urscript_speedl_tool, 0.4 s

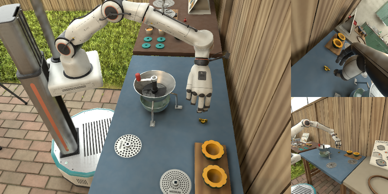R 219 802 748, -3 100 0, -13 0 -99, 26, tips 21 43 177, 34 91 178, 9 90 178, -14 57 94, -30 55 85. Base. Camera 923, -4 70 71, 100 6 0

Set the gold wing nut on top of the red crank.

speedl(in_tool([0.046, 0.015, 0.137, 0.00, 0.02, -0.18]), a=5)
rq_move(206)
set_thumb([0.000, 0.000, 0.000])
set_index([0.000, 0.000, 0.000])
set_middle([0.000, 0.000, 0.000])
set_ring([0.000, 0.000, 0.000])
set_little([0.000, 0.000, 0.000])
set_base([0.000, 0.000, 0.000])
